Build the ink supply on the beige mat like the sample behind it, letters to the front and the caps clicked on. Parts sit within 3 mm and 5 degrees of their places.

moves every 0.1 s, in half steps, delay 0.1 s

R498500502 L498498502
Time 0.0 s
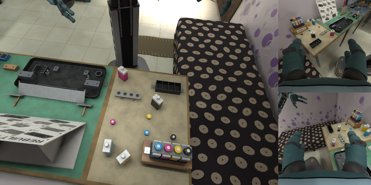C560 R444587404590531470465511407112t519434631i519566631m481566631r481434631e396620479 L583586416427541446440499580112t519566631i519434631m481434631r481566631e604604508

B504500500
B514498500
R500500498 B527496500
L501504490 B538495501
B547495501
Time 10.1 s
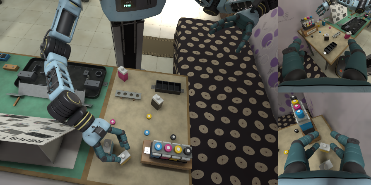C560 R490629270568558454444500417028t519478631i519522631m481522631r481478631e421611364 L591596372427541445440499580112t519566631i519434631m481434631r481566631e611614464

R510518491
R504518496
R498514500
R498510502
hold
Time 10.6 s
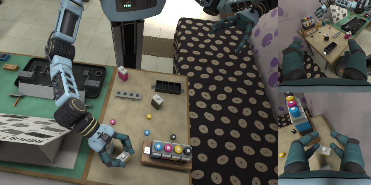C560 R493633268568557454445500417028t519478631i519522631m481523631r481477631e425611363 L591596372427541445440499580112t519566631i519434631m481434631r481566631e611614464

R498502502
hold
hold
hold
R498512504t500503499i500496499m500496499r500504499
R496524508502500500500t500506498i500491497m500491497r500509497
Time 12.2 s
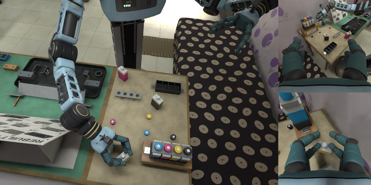C560 R493643269568558455445500417017t519484631i519517631m481516631r481484631e426615365 L591596372427541445440499580112t519566631i519434631m481434631r481566631e611614464

Rt500504500i500496500m500496500r500504500
Rt500504500i500496500m500496500r500504500
Rt500504500i500496500m500501500r500499500
Rt500504500i500496500
Rt500504500i500496500r500499500
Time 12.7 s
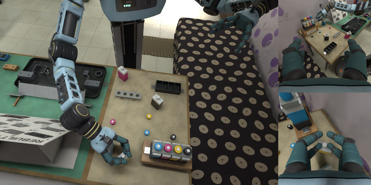C560 R492643269568558455445500417007t519489631i519512631m481515631r481485631e426615365 L591596372427541445440499580112t519566631i519434631m481434631r481566631e611614464

Rt500504500i500496500
Rt500504500i500496500
Rt500504500i500496500
Rt500501500i500499500m500499500r500501500
Rt500503498i500494497m500493498r500507498
Rt500502500i500496500m500495500r500505500
Rt500501500i500499500m500499500r500501500
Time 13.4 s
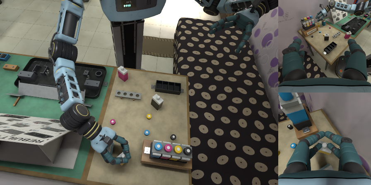C560 R493643269568558455445500417000t519494631i519507631m481514631r481486631e426615365 L591596372427541445440499580112t519566631i519434631m481434631r481566631e611614464

Rt500503499i500495498m500496498r500504498
hold
hold
R500478504
R502456506m500496499
R509428518500494500500
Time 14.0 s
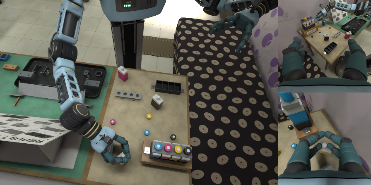C560 R493640269568558455445500417000t519494631i519507631m481514631r481486631e426614365 L591596372427541445440499580112t519566631i519434631m481434631r481566631e611614464

R520412535500490500500e481478491
R533408556500484500500e478480495
R546414573500480500500i500496498
R555426585500476498500
R561440593500474498500
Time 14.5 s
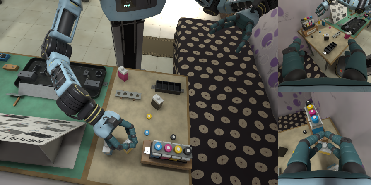C560 R501622281573558463455500411000t519494631i519507631m481514631r481486631e421611364 L591596372427541445440499580112t519566631i519434631m481434631r481566631e611614464

R564452599500474498500t500502499
R566462602500474500500i500496498
R568472606502474500500
R568478608502474500500
R568486608502474498500
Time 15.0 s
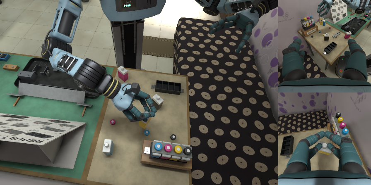C560 R515614302578558476470500405000t519494631i519507631m481514631r481486631e421612365 L591596372427541445440499580112t519566631i519434631m481434631r481566631e611614464

R570492608500474498500
R570498608500474498500
R568502608500474500500
R568508608502474500500
R566516606502474500500
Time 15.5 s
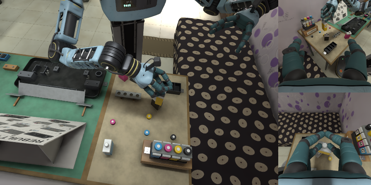C560 R531613326581558491489500401000t519494631i519507631m481514631r481486631e426615366 L591596372427541445440499580112t519566631i519434631m481434631r481566631e611614464

R566526604500474500500
R564534603500474498500e535518508
R559546595500476498500
R553558585500480498500
R540564566500484500500
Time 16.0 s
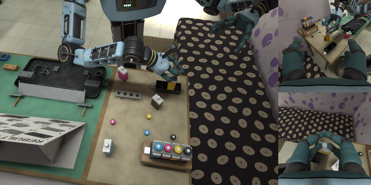C560 R547622350582557508509500400000t519494631i519507631m481514631r481486631e435621368 L591596372427541445440499580112t519566631i519434631m481434631r481566631e611614464

R525564545r500504499
R509550524t500501499i500497499
R501536510500498500500i500497499
R498518504i500497499
Rt500502499i500497498
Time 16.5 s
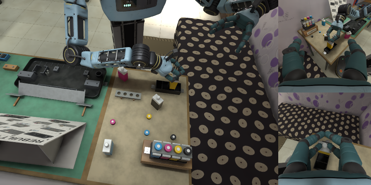C560 R551633356581558511514500401000t519494631i519507631m481514631r481486631e436625372 L591596372427541445440499580112t519566631i519434631m481434631r481566631e611614464

hold
hold
hold
hold
R496498500
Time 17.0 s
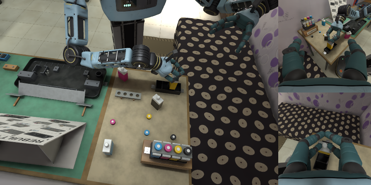C560 R551633356581558511514500401000t519494630i519507630m481514631r481486631e436625372 L591596372427541445440499580112t519566631i519434631m481434631r481566631e611614464

hold
R496498500
R496498500
hold
hold
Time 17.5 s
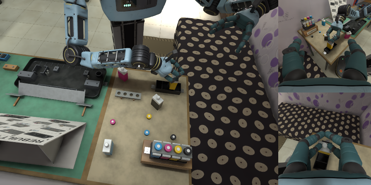C560 R551633356581558511514500401000t519494630i519507630m481514631r481486631e436625372 L591596372427541445440499580112t519566631i519434631m481434631r481566631e611614464

hold
R496502502500502500500
R496506504i500496499
R496508504t500502499
R496508502
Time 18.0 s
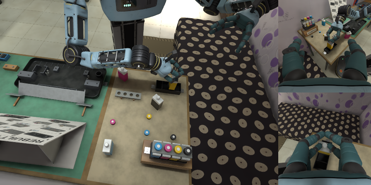C560 R550634356581558511513500401000t519494630i519507630m481514631r481486631e436625372 L591596372427541445440499580112t519566631i519434631m481434631r481566631e611614464

R496510500
R496512500
R498512502
R498512502
R498510502
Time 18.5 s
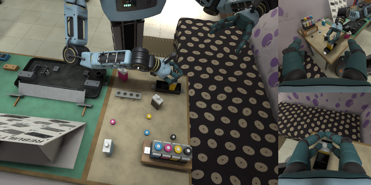C560 R550637356581558511513500401000t519494630i519507631m481514631r481486631e435626373 L591596372427541445440499580112t519566631i519434631m481434631r481566631e611614464

R496510502
R496510502
R498510500
R498510500
R498510500
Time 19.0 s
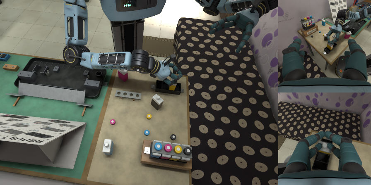C560 R550639356581558511513500401000t519494630i519507631m481514631r481486631e435626374 L591596372427541445440499580112t519566631i519434631m481434631r481566631e611614464

R496510502
R496508502t500501500i500498499m500497499
Rt500495501i500504500m500500499r500500499
Rt500488500i500511500m500504500r500497500
Rt500487500i500512500m500504500r500495500
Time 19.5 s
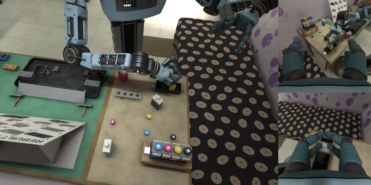C560 R550641356581558511513500401005t519489631i519510631m481515631r481485631e435627375 L591596372427541445440499580112t519566631i519434631m481434631r481566631e611614464

Rm500504500
R498500500
Rt500499500m500501500
Rt500501500
R498498502
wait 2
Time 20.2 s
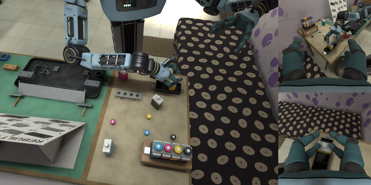C560 R550641356581558511513500401022t519481631i519520631m481519631r481481631e435627375 L591596372427541445440499580112t519566631i519434631m481434631r481566631e611614464

hold
R496482500
R492466494
R479454479500500502500
R464452458500502506500t500497500i500502500m500503500r500497500
R444460435498502508500
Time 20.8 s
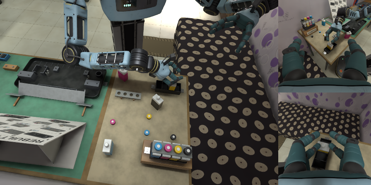C560 R547635352580559510513500401023t519481631i519520631m481519631r481480631e434624372 L591596372427541445440499580112t519566631i519434631m481434631r481566631e611614464

R431474420499502510500
R427492416499502510500
R431502420499502510500
R444510437
R459516454
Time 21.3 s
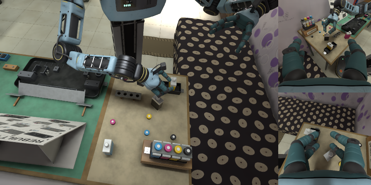C560 R534633336576564509512500401027t519478631i519521631m481522631r481478631e428619368 L591596372427541445440499580112t519566631i519434631m481434631r481566631e611614464

R477520475500500502500
R487520491
R496514500
R498506502
hold
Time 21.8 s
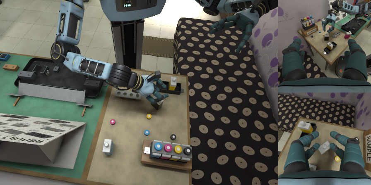C560 R530637332575565509512501401027t519478631i519521631m481522631r481478631e427619368 L591596372427541445440499580112t519566631i519434631m481434631r481566631e611614464

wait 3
R498508502498502500500t500502500i500498500m500498500r500503500
R498518504t500505499i500493498m500492498r500508498
R498526504t500501500i500498500m500498500r500502500
R498528502t500504499i500494499m500494499r500506499
R498522502t500499501i500502501m500502501r500498501
